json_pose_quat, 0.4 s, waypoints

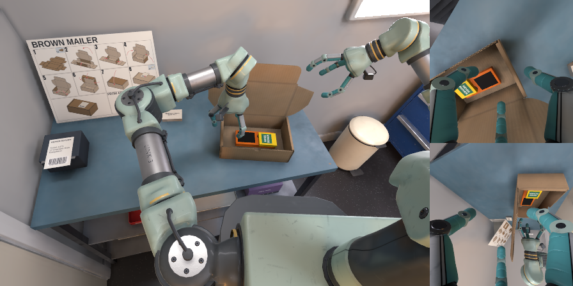R 631 -168 1040, 16 63 -76, -85 48 22, 100, tips 0 -58 147, 50 29 147, -50 29 147. L 515 123 920, 0 -1 -100, -1 100 -1, 90, tips 0 53 146, 46 -27 147, -46 -27 147. Base. Camera -24 192 1544, 59 -2 -81, 2 -100 4
{"right": {"position": [0.631, -0.168, 1.040], "rotation": [0.234, -0.440, 0.828, 0.257], "gripper": 0.100, "thumb": [0.000, -0.058, 0.147], "index": [0.050, 0.029, 0.147], "middle": [-0.050, 0.029, 0.147]}, "left": {"position": [0.515, 0.123, 0.920], "rotation": [0.002, -0.006, 1.000, -0.003], "gripper": 0.090, "thumb": [0.000, 0.053, 0.146], "index": [0.046, -0.027, 0.147], "middle": [-0.046, -0.027, 0.147]}, "base": [0.000, 0.000, 0.000]}

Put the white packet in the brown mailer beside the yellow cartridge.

{"right": {"gripper": 0.101, "middle": [-0.051, 0.029, 0.146]}, "left": {"position": [0.541, 0.264, 0.920], "rotation": [-0.002, 0.010, 1.000, -0.001]}}
